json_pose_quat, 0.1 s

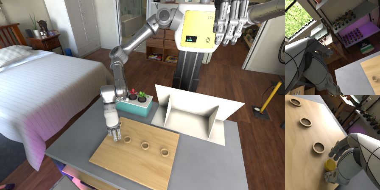R 682 -397 33, 0 0 -100, 90 43 0, 42, tips 14 22 134, 26 80 136, 7 80 135, -11 44 71. L 674 -35 574, 0 0 -100, -100 0 0, 104, tips 9 10 133, 25 -112 135, 6 -113 135, -11 -113 131. Base. Camera 1154 -154 681, -78 -17 -60, -21 98 0
{"right": {"position": [0.682, -0.397, 0.033], "rotation": [0.000, -0.536, -0.844, 0.001], "gripper": 0.042, "thumb": [0.014, 0.022, 0.134], "index": [0.026, 0.080, 0.136], "middle": [0.007, 0.080, 0.135], "ring": [-0.011, 0.044, 0.071]}, "left": {"position": [0.674, -0.035, 0.574], "rotation": [0.000, -0.707, 0.707, 0.002], "gripper": 0.104, "thumb": [0.009, 0.010, 0.133], "index": [0.025, -0.112, 0.135], "middle": [0.006, -0.113, 0.135], "ring": [-0.011, -0.113, 0.131]}, "base": [0.000, 0.000, 0.000]}

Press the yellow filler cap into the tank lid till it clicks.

{"right": {"gripper": 0.034, "thumb": [0.015, 0.026, 0.134], "index": [0.026, 0.074, 0.136], "middle": [0.007, 0.076, 0.135]}, "left": {"position": [0.675, -0.035, 0.574]}}
